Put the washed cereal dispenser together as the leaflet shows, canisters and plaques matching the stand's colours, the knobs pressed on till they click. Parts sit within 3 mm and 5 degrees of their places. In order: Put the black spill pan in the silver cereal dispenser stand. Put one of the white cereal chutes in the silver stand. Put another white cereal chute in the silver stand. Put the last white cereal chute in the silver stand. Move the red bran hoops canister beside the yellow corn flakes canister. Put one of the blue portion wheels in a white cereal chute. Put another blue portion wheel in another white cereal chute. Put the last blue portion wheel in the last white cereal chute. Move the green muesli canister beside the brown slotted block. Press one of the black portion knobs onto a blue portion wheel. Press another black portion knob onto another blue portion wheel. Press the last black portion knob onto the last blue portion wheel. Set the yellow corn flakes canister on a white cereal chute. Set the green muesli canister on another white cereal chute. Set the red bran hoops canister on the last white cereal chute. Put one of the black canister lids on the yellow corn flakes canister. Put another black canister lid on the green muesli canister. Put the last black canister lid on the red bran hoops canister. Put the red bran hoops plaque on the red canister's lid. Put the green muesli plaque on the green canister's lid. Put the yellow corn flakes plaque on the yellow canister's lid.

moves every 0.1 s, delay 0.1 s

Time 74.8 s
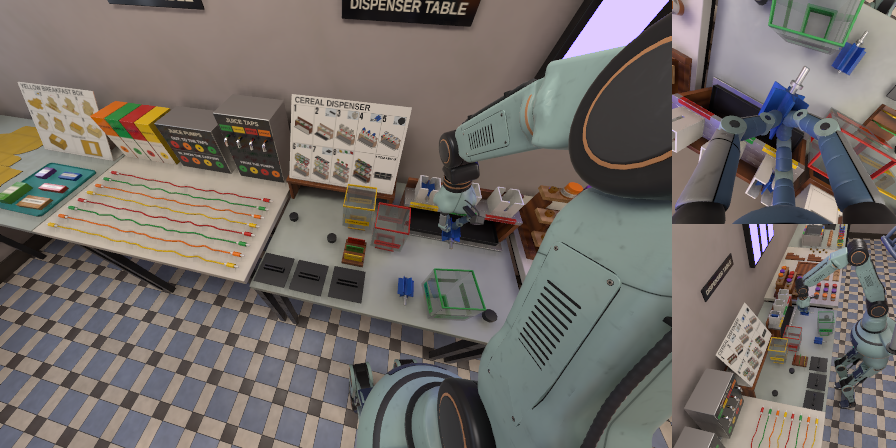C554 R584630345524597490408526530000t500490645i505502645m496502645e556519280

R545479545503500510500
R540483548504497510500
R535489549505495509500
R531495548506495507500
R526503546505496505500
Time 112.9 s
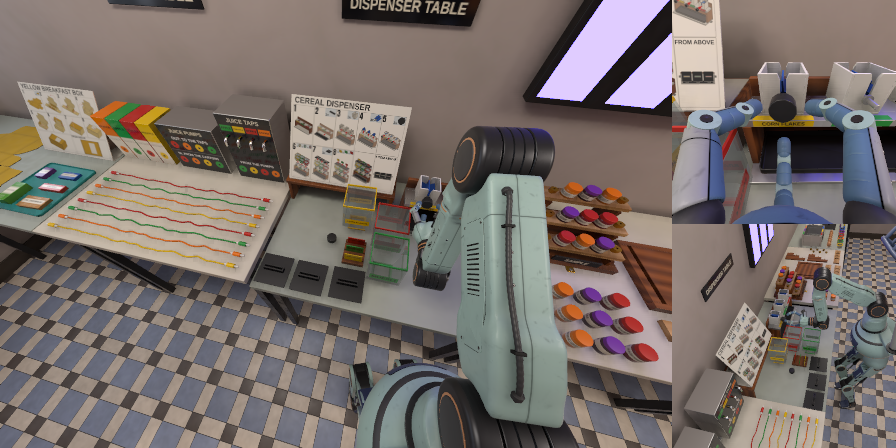C554 R579650370524508597584549475056t500464647i531518647m469518647e563559320

R534514465482510497500
R543519467477512498500
R546522467476514500500
R545522465476514502500
R542521461475514504500
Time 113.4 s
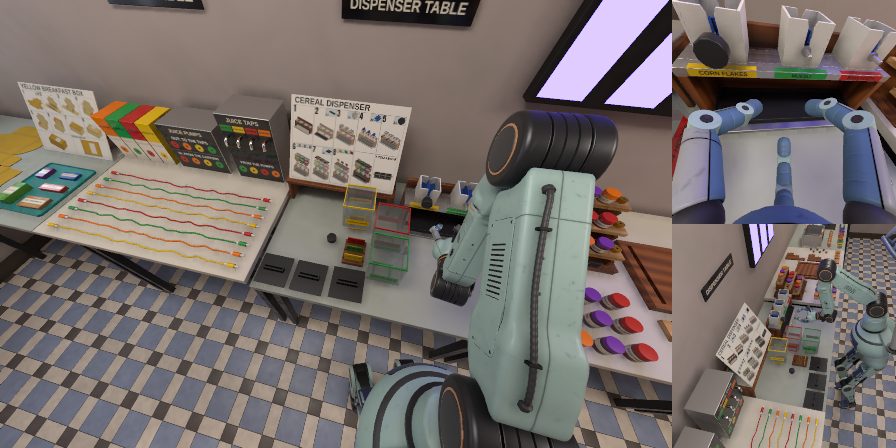C554 R598660351542539582578532446056t500464647i531518647m469518647e571550313

R539519459476514506500
R533518457476514509500
R527516458477513511500
R520513460479512513500
R513511463481511515500
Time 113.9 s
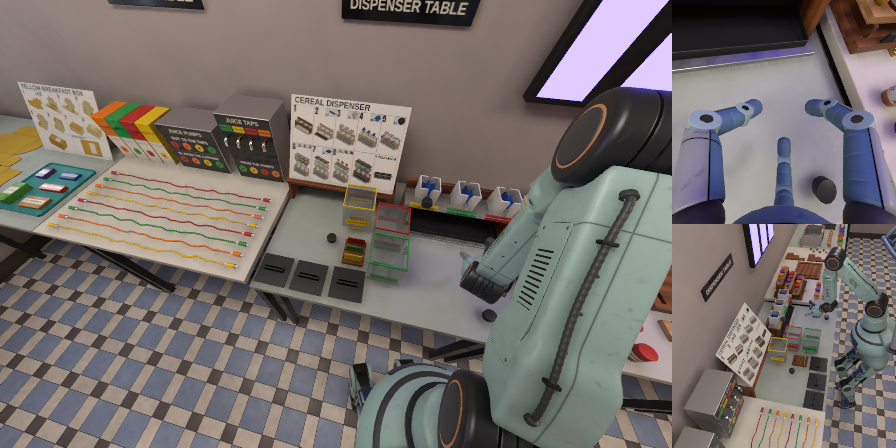C554 R618671327550574545558510419056t500464647i531518647m469518647e581538300

R507508466483510517500
R501505470485508519500
R497502479489506517500
R495499488493504513500
R495498491494503511500
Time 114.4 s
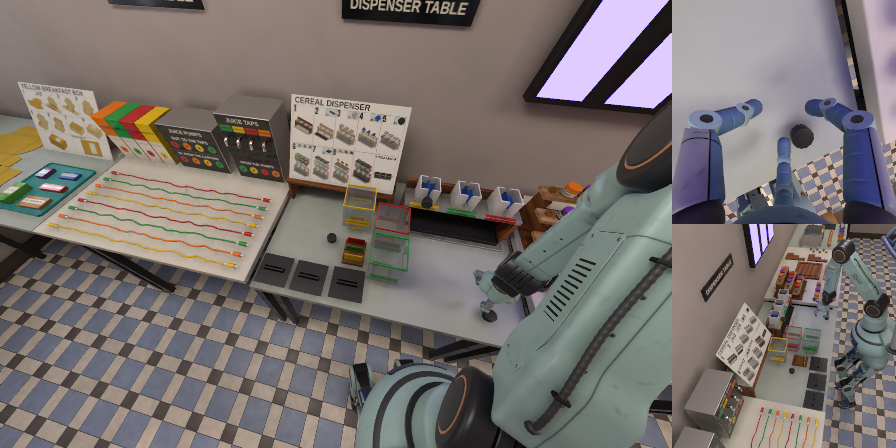C554 R620676308527595513542500409056t500464647i531518647m469518647e586532290

R496498490494503511500
R499499485495504513500
R504501478496507515500
R508503478497508512500
R510505484498506505500
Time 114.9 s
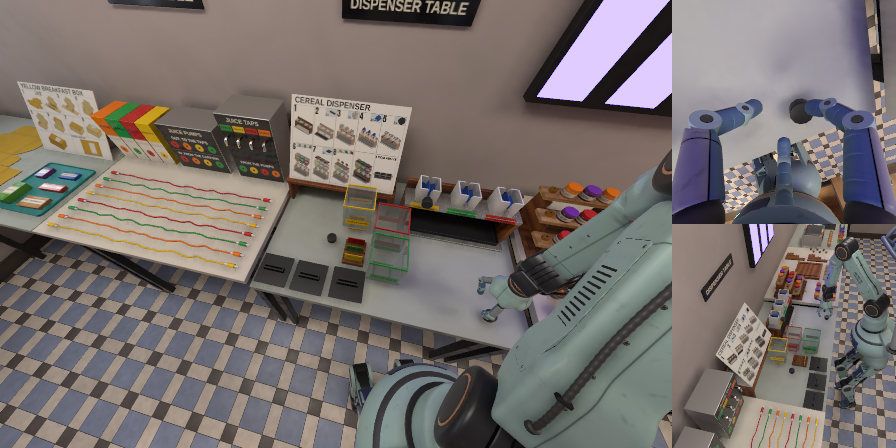C554 R618675300504600502535501406056t500464647i531518647m469518647e591530285

R507504491498503501500
R503501497499501500500
hold
hold
R501505499
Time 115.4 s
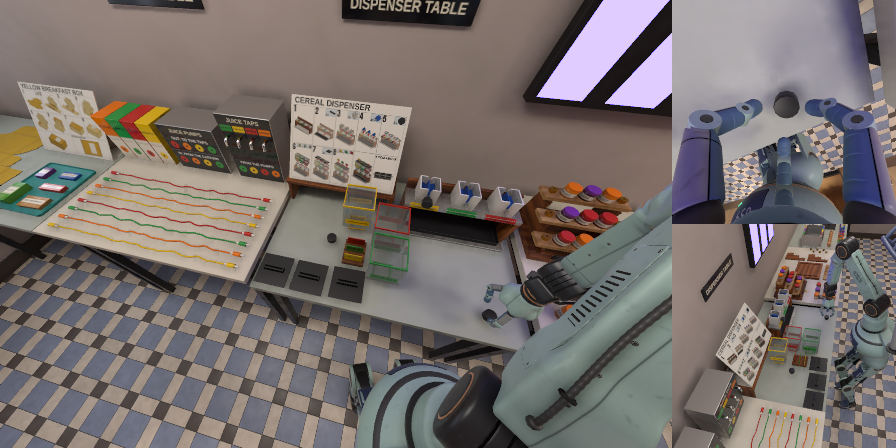C554 R621677295500600500529500404056t500464647i531518647m469518647e595532283

R502511499
R502516500
R501519500500500499500
R501517500
R501512500
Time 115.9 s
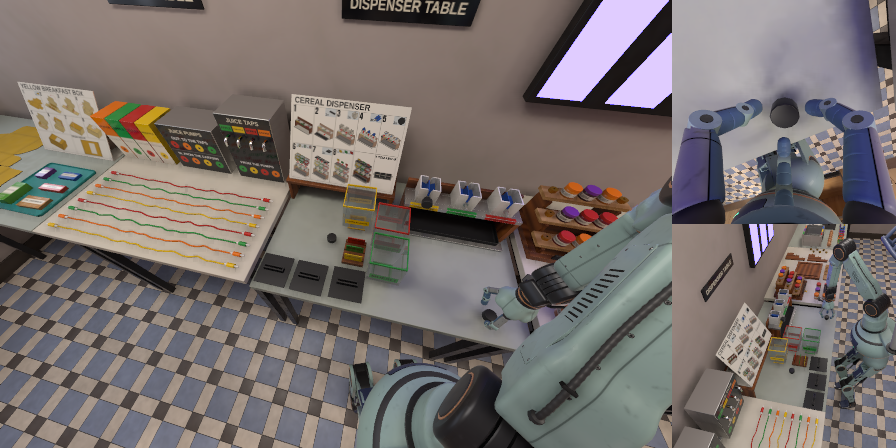C554 R622683295500600500529500404056t500464647i531518647m469518647e600537287

R500506500
hold
hold
hold
Rt500505500i496497500m504498500
R501501501500501501500
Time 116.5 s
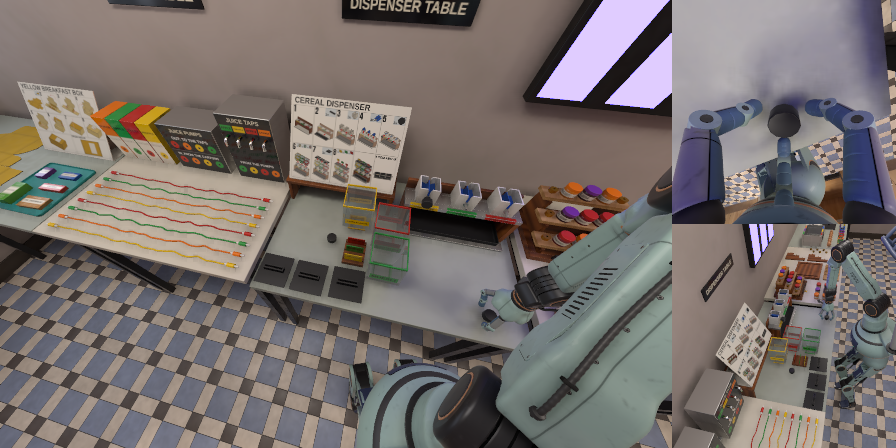C554 R622686295500600500529500404056t500464647i531518647m469518647e601540288

Rt500505500i496497500m504498500
R500501500500500500500t500505500i495498500m504497500
Rt500505500i495498500m504497500
R500501500t500505500i495498500m504497500
R500501500t500505500i496497500m504498500
